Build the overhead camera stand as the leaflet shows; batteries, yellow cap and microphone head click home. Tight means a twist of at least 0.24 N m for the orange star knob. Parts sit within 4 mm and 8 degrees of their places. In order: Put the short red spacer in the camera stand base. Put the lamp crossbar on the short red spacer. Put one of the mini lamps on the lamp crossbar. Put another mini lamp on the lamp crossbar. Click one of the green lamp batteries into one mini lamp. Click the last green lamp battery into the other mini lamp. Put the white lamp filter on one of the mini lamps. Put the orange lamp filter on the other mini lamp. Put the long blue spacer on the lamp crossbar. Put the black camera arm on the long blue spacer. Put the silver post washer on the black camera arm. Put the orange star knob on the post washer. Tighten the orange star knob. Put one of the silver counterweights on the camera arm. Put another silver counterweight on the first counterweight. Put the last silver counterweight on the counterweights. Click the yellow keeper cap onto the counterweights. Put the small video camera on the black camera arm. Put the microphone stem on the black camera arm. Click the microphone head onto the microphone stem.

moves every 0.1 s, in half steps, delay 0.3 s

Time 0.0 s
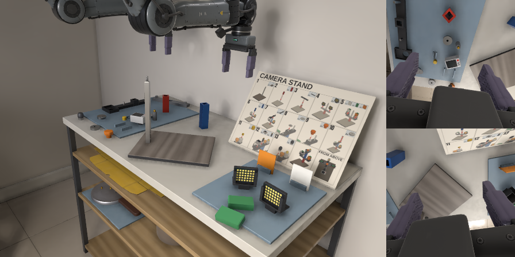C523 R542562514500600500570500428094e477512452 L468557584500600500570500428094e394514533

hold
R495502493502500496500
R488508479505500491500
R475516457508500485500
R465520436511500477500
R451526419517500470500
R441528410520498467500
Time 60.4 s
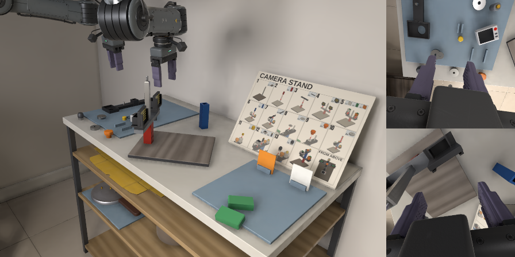C523 R479573521505600508549491587080e463514434 L424572567508599510564503423045e343508515

R548480462518556500500
R548486462521554504500
R552492462523554503500
R552496462523554505500
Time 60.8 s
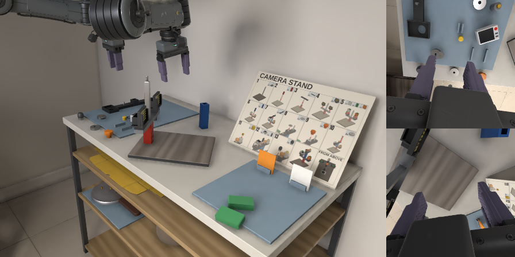C523 R490565512513598517584480551080e463512421 L424572567507599510564503423045e343508515

R554496460523552505500
R552498460523552505500
R556498459523554505500
R556498459525554505500
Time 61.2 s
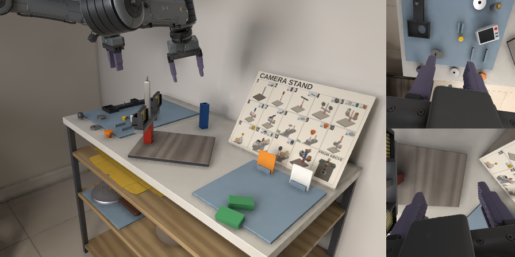C523 R501564504518595526597479509080e463507407 L424572567507599510564503423045e343508515

R554500458525552505500
R552498458523550505500e451494493
R550498462521548506500e452498503
R543500467517542504500
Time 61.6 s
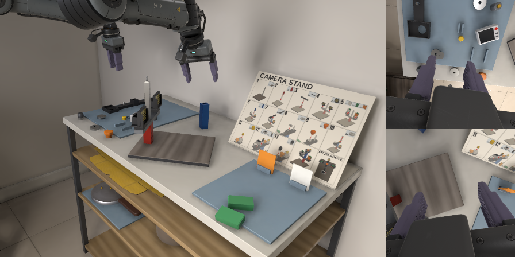C523 R512563496525591534594485471080e457503399 L424572567507599510564503423045e343508515

R535500472514534502500
R522500481510522501500
R515498488506514501500
hold
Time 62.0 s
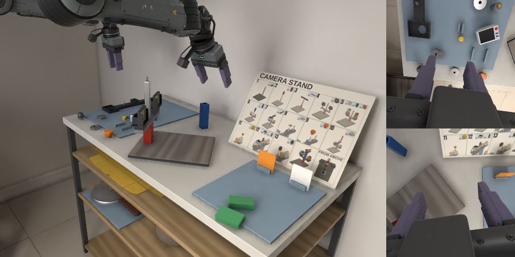C523 R524563487535586537576497435080e447503399 L424572567507599510564503423045e343508515

R502500500500502500500
hold
hold
hold
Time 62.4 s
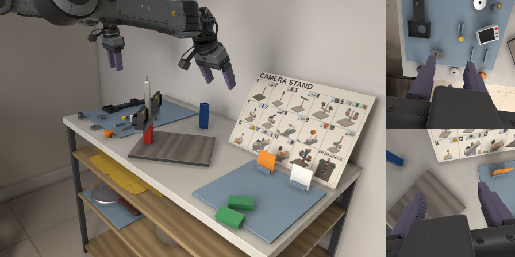C523 R526563484538585537570500429080e444503400 L424572567507599510564503423045e343508515

B501496496
B502488490
R504498498 B504479484
B504471478
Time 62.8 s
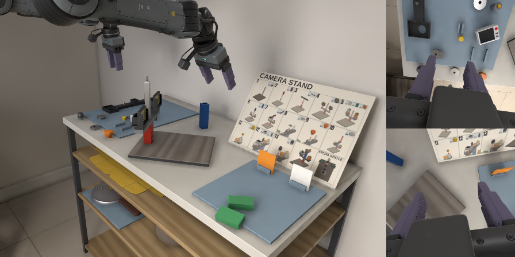C523 R526563484538585537570500428080e444503400 L424572567507599510564503423045e343508515

B503464472
B502457466
B503451461
B505445457
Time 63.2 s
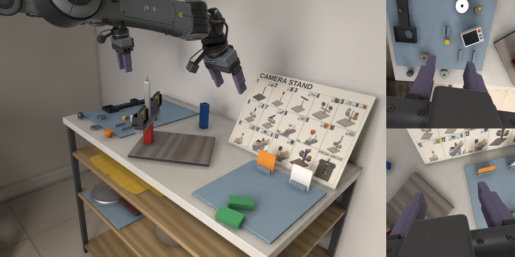C523 R535563472540585535566500425080e447503393 L437572560508599510560503420045e352508513

B508440453
B510436450
B510434448
B510433447
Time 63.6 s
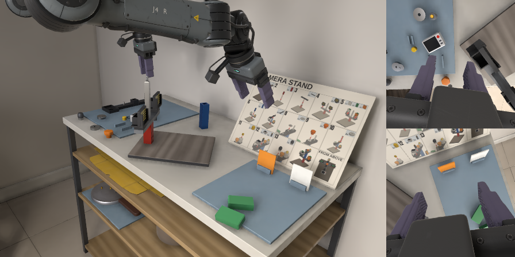C523 R549563441544585530556500417080e453503375 L463572540509599509549503413045e371508505

B511432446
B511432446
B511433448
B510436450
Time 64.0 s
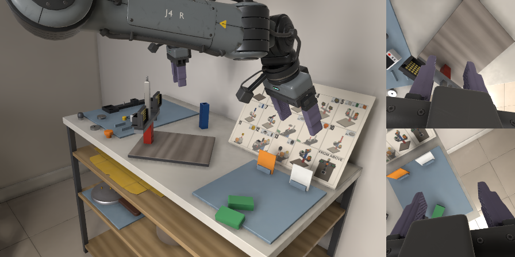C523 R565563399548585522542500409080e459503351 L496572511510599507535503406045e399508492

B509440452
B509444455
B509449460
B508455465
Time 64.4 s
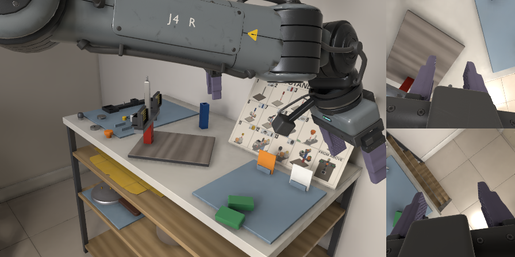C523 R574563357551585514527500404080e462503325 L524572478511599505519503402045e426508474

B507462470
B506469475
B504477481
B503485488
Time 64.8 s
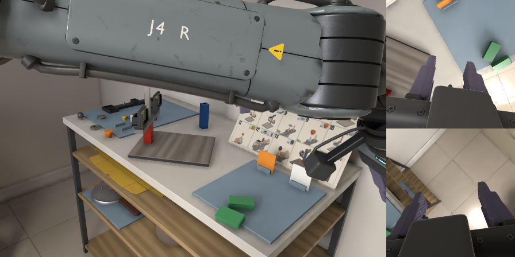C523 R576563324552585508515500401080e460503305 L541572450512599504508503400045e444508458

hold
hold
hold
hold
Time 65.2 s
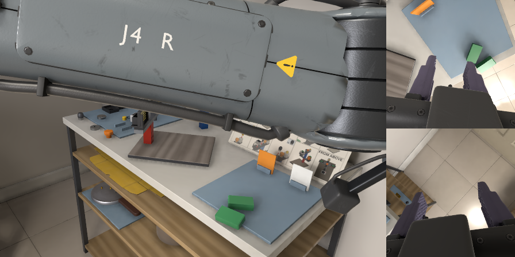C523 R576563310553585505510500401080e459503296 L547573438512599503503503400045e451508449

hold
hold
L501512494500500504512
L502530484499502508500
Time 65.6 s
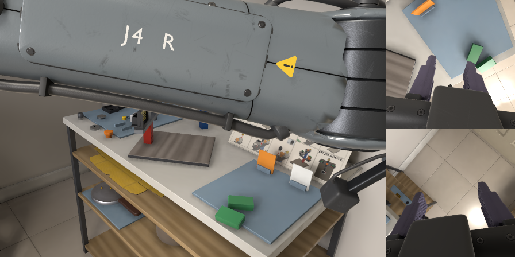C523 R576563311553585505510500401080e459503296 L547572439512599503503503400045e451508449

L505550471500504514500
L504570461498506520500
L507586453499506526500
L508596445499506528500
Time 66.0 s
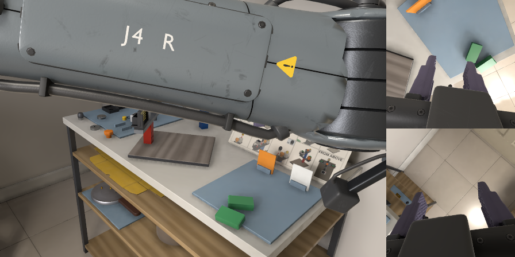C523 R576563311553585505510500401080e459503296 L547577437508600503502503400047e454509448

L508596445499506528500
L506590449497506527500
L505576457499506522500
L504562465500506518500
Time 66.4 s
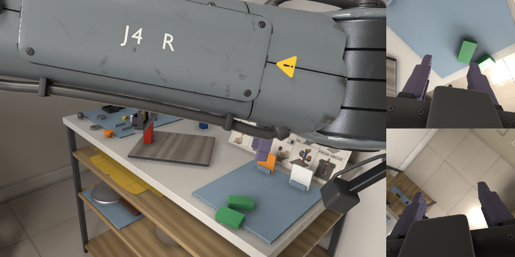C523 R576563311553585505510500401080e459503296 L549597426488599503496502400057e469513443

L501542478500504514500
L500526486499502508500
L499512492
L498504498
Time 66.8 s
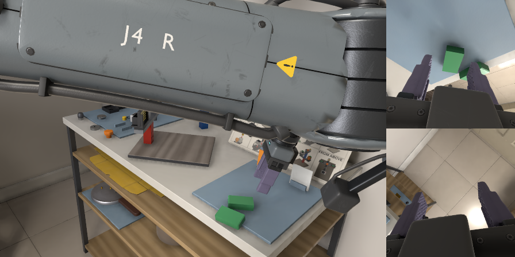C523 R576563311553585505510500401080e459503296 L550613417472596503492501400057e488514434

hold
hold
hold
hold
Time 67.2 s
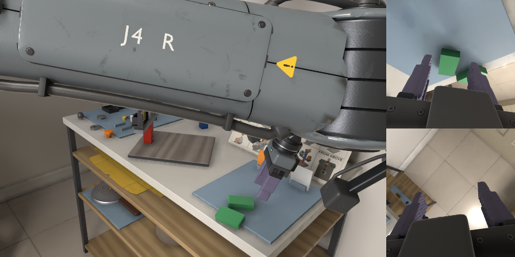C523 R576563311553585505510500401080e459503296 L550615415469595503491500400057e493513432

L498510500
L494522499
L490532499
L488538499
L488534501
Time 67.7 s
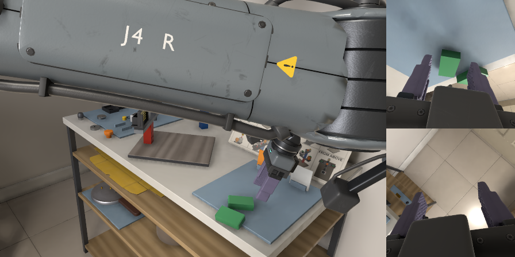C523 R576563311553585505510500401080e459503296 L549617416470595503491500400057e493513432

L492526501
L496518502
L496514500
hold
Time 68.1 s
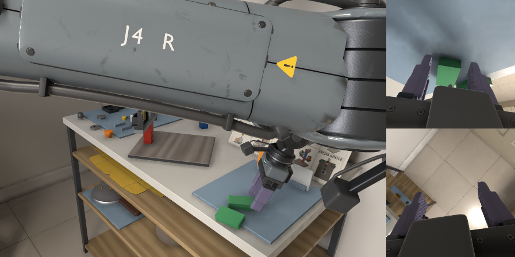C523 R576563311553585505510500401080e459503296 L547624416469595503491500400057e497513431

hold
L500500500500500500460
L498500500500500500460
L500500500500500500460
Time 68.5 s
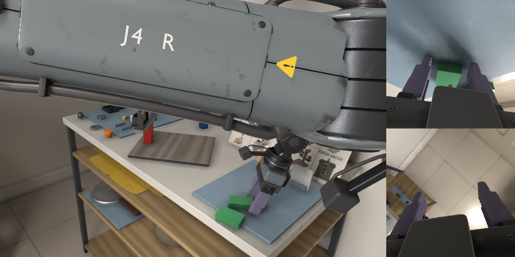C523 R576563311553585505510500401080e459503296 L546627416470595503491500400057e499512430

hold
L502500500500500500460
hold
hold
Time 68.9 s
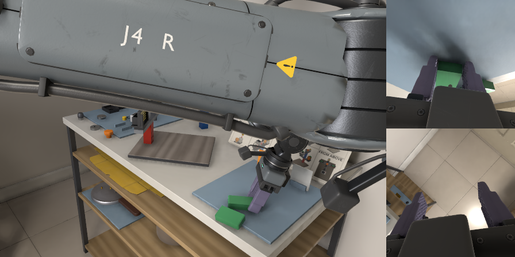C523 R576563311553585505510500401080e459503296 L546627416470595503491500400036e499512430

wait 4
L500484500
L500466500
L500454498495500494500
L504442498492500487500
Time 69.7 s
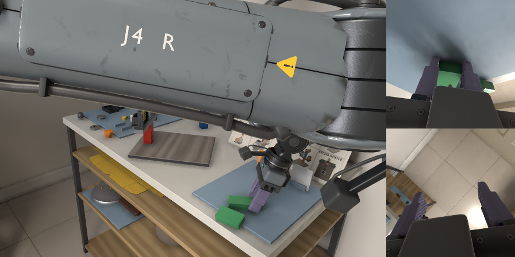C523 R576563311553585505510500401080e459503296 L546626416470595503491500400035e499512430

L505430493487498471500
L511424491483498456500
L511422493486498447500
L515420494491496443500
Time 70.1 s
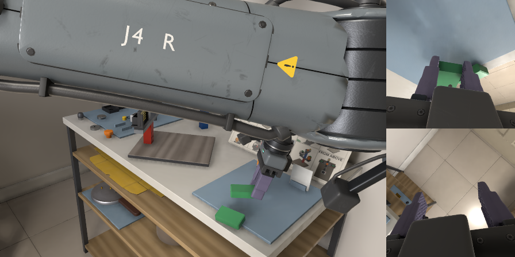C523 R576563311552585505510500401080e459503296 L547615415477597498491496400035e487514432

L517420494495496440500
L517422494495496438500e401464511
L515420494495496438500
L513420494497496440500
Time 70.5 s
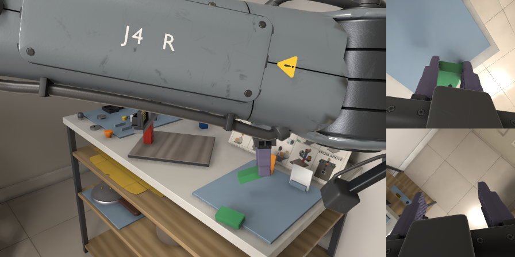C523 R576563311552585505510500401080e459503296 L550597413517598490491491401035e460511433

L515418494499498438500
L513418494501498437500
L512420497499498440500
L509426495500500444500
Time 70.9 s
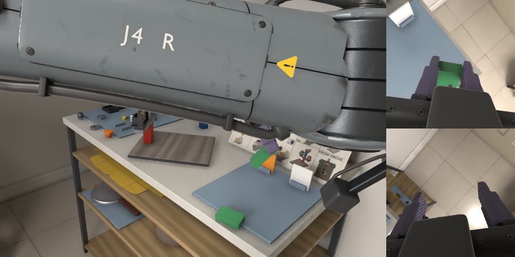C523 R576563311552585505510500401080e459503296 L553580412559580488489493401035e441503436

L508436497501500452500
L504448498500500462500
L502464498501500472500
L502476498500500482500
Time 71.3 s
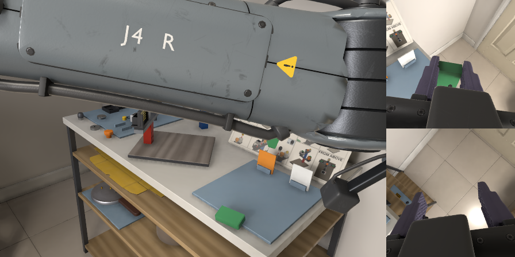C523 R576563311552585505510500401080e459503296 L555563411587548489488498401035e431496440

hold
L500498500500500498500
hold
hold
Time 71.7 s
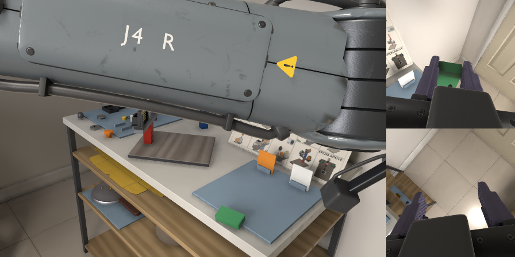C523 R576563311553585505510500401080e459503296 L556555411594532489488500401035e429495442

B498502500
B494506500
B488511500
B482517499
B476522499
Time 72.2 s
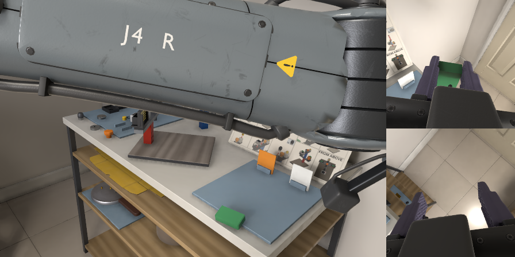C523 R576563311553585505510500401080e459503296 L556555411594531489488500401035e429495442

B470528499
B465532499
B461536499
B457540498
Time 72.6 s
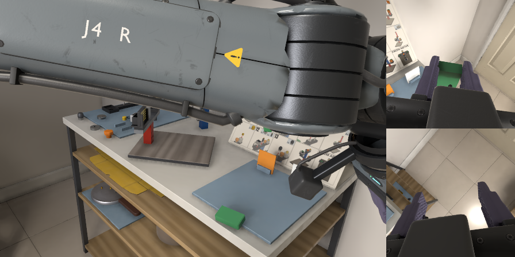C523 R567563317553585505510500401080e451503302 L548555417594531489488500401035e421495448

B454543498
B452545498
L500498500 B451546498
B450547498
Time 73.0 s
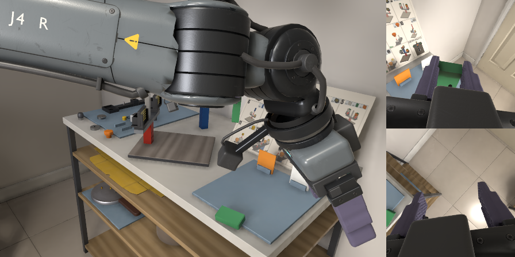C523 R549563330553585505510500400080e432503316 L529555430594531488487500401035e402495463

B449547499
B450546499
B452545498
B454543498
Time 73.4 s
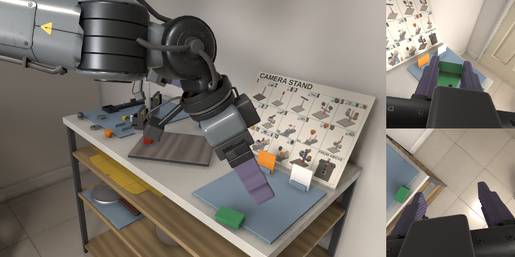C523 R528563346553585505509500400080e408503335 L509555446594531488487500401035e379495481

B457540498
B461536499
B465532499
B470528499
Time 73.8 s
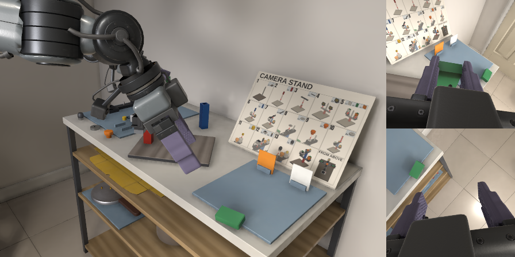C523 R504563364553585505509500400080e384503353 L485555464594531487486500401035e356495499

B476523499
B482517499
B488511499
B494506500
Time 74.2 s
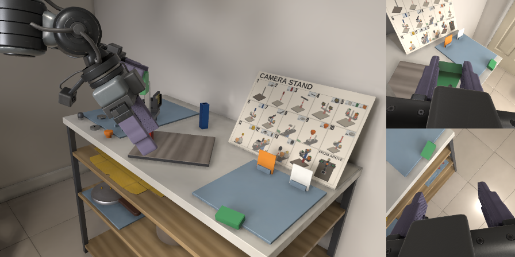C523 R483563379553585504508500400080e367503366 L466555479594531487486500401035e340495513

hold
hold
hold
hold
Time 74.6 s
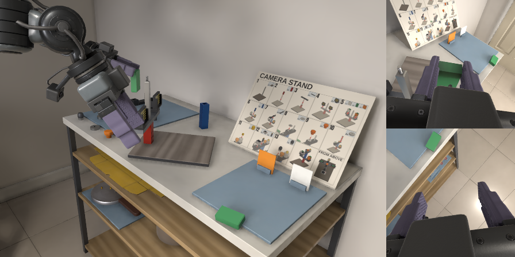C523 R477563384553585504508500400080e360503371 L459555484594531487486500401035e333495518

L500502500
L500512500
L498526498
L498546498
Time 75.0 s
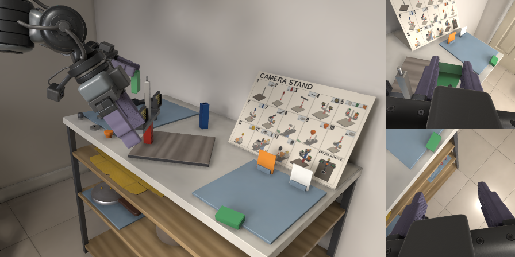C523 R478563384553585504508500400080e361503371 L460555484594531487486500401035e334495518

L498558498
L500556498
L502550498500502500500
L502538500
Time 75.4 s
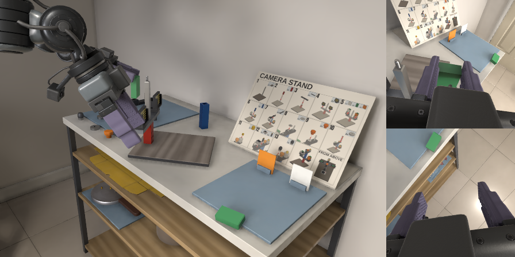C523 R477563384553585504508500400080e361503371 L459561484594531487486500401035e336496517

L500526500
L500514500
hold
L500500500
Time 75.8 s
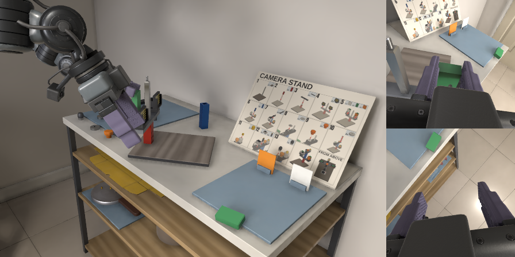C523 R478563384553585504508500400080e361503371 L460572483594531486485500401035e341500516

hold
hold
hold
L500500500500498498500
L502502500499498492500
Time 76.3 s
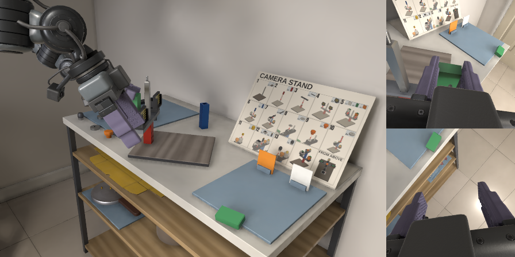C523 R478563384553585504508500400080e361503371 L460574483594531486485500401035e342501516

L502504498497498490500
L502506500
L502510500500500496500
L502510498502500496500
L500510496
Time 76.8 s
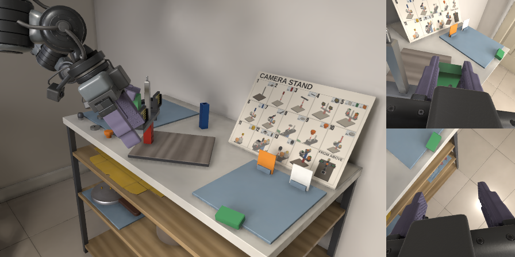C523 R478563384553585504508500400080e361503371 L460574483595528487486500401035e343501515

L498510496504500500500
L497510494508500499500
L499508492508500499500
L499508492508500499500
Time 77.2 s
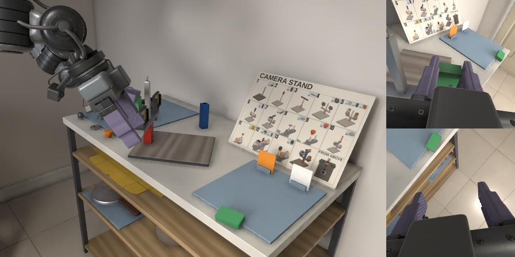C523 R478563384553585504508500400080e361503371 L460576483596525487486501401035e345503514

L499508494508500499500
L499508494508500499500
L499510494506500499500
L500512498
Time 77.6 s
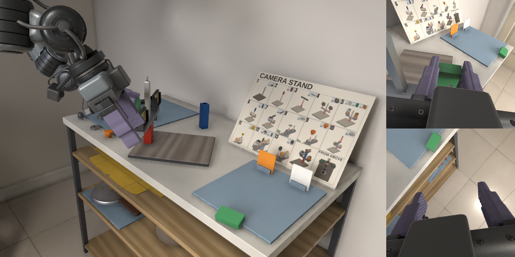C523 R478563384553585504508500400080e361503371 L460578481596524488486507401035e346503513

L500514498
L500512498500500500500
L500514500
L502518502500500502500
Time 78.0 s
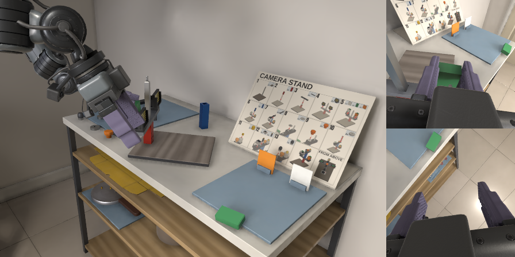C523 R477563384553585504508500400080e361503371 L459580481596524490487511402035e347504511

L502520502
L502520502
L502520502
hold
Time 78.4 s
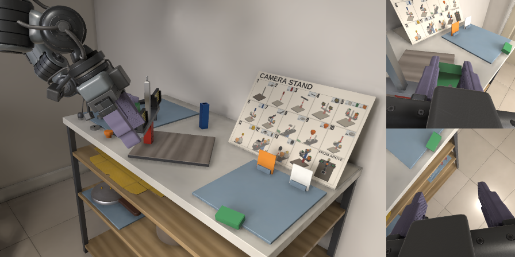C523 R477563384553585504508500400080e361503371 L459582480597524490487512402035e348504511

hold
hold
hold
hold
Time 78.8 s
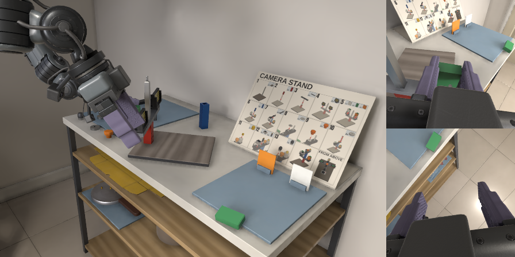C523 R478563384553585504508500400080e361503371 L460584480597524490487512402035e350505511

hold
L498508502
hold
L498506502
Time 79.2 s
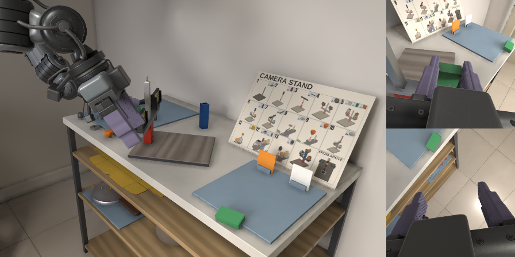C523 R478563384553585504508500400080e361503371 L460584480597524490487512402035e350505510

L498502504496500504500
L498498504494500503500
L498496504494500503500
L500496502496500502513
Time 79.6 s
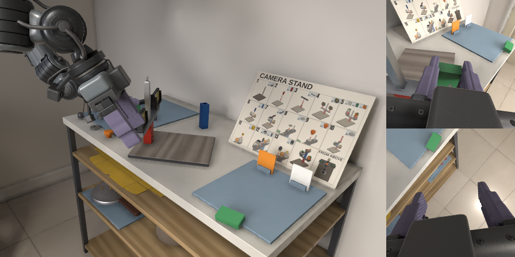C523 R478563384553585504508500400080e361503371 L460584480597524490487512402035e350505511

hold
hold
hold
hold
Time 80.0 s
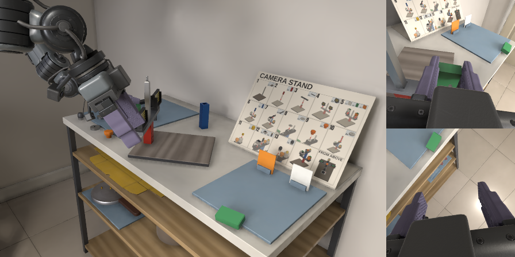C523 R478563384553585504508500400080e361503371 L460583481596525489486509401035e349505512

hold
L492498503
L478494504
L469482508500500504500
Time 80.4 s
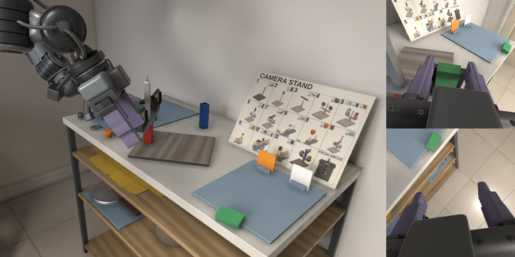C523 R478563384553585504508500400080e361503371 L460583481596525489486508401048e349505512

L465460510498496516500
L472456535497492528500
L485480580496488539500
L497500615497486545500
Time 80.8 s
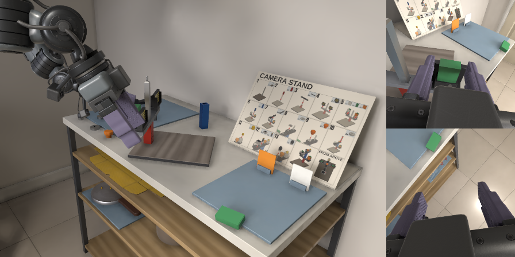C523 R478563384553585504508500400080e361503371 L455580482595528489487508401048e344502513

L500506625497486545500
L498508621497486545500
L495510617497486545500
L496508605499486540500
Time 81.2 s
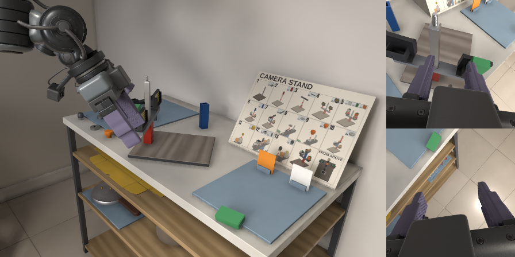C523 R478563384553585504508500400080e361503371 L452576501583555496494502400048e334495519

L496506589500488532500
L496504567499492524500
L497504547498494518500
L499502526499496512500
